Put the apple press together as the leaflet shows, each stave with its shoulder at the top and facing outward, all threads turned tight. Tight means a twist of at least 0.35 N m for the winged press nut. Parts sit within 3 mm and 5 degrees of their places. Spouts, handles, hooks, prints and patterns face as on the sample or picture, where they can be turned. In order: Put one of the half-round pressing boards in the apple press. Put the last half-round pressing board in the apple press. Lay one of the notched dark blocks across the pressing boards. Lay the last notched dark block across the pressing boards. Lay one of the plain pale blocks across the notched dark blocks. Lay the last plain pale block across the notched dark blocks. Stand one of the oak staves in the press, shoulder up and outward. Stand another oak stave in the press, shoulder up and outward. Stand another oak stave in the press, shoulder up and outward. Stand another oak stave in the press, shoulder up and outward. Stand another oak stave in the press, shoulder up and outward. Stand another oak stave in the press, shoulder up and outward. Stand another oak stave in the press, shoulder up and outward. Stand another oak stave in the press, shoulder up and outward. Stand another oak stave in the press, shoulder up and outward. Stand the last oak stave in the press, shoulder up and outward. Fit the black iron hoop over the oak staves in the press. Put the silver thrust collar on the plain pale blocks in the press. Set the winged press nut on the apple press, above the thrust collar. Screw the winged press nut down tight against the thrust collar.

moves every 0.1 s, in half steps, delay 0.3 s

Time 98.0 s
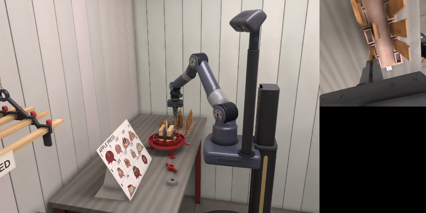C518 R524678723500600499597500476005e559566666

R421480459500426500500
R421482459500426500500
R420480458500424500500
R422480457500426500500
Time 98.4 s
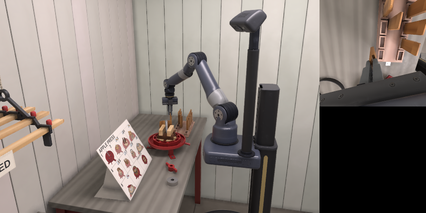C518 R512671717500600500599500515005e555565661

R422482457500424500500
R420482458499424502500
R422482457499424502500
R437482450500424500500
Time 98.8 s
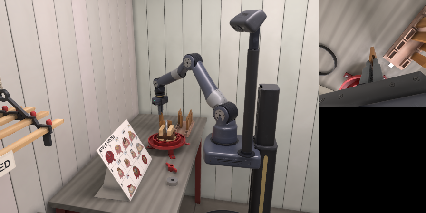C518 R495667709501600500576499565005e547566657

R459482443500426500500
R489482432500426500500
R514482422500424500500
R531484415500424500500
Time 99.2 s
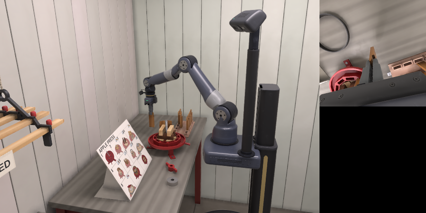C518 R479663699500600500528500596005e540568652

R538484414500426500500
R538484412500424500500
R538486414500426500500
R534494423500436500500
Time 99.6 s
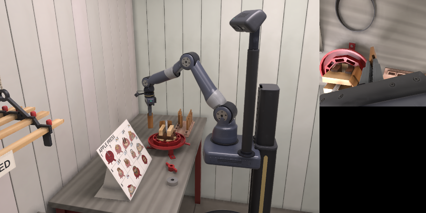C518 R480660683500600500472500596005e544561643

R527500437498448499500
R517506459498466499500
R509510480500486500500
R503508492500496500500
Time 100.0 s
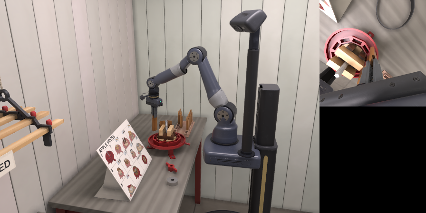C518 R488657665500600501427499568005e553553633

hold
hold
hold
R501502498
